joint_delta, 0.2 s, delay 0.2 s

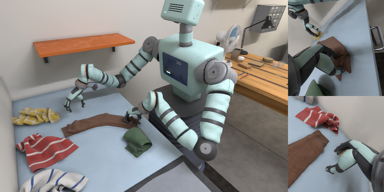R joints 46 21 -7 99 56 -118 61, 593 -199 866, -4 0 -100, 100 1 -4, 53, tips 12 7 104, 18 72 105, 3 72 105. L joints 45 35 -54 131 55 -92 62, 371 2 814, 4 -5 -100, -66 75 -6, 32, tips 12 -16 104, 17 -60 105, 4 -61 105. Torso joints 191. Base. Camera 727 594 1414, -49 -69 -53, -83 56 3

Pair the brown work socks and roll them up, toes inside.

R500500500500500499500501t500500500i500500500m500500500 L502495499492497503497487t500494501i500508500m500506501 B500500500
